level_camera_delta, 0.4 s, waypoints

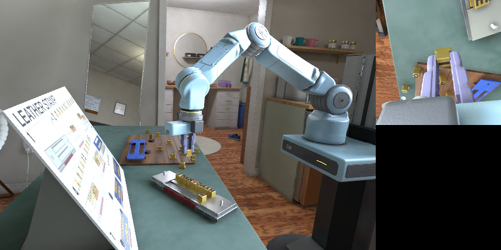R 15 223 691, 1 100 0, -83 1 -55, 15. Base. Camera 312, 1 21 98, 100 -4 0

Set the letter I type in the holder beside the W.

R515504363501483501485 B500500500
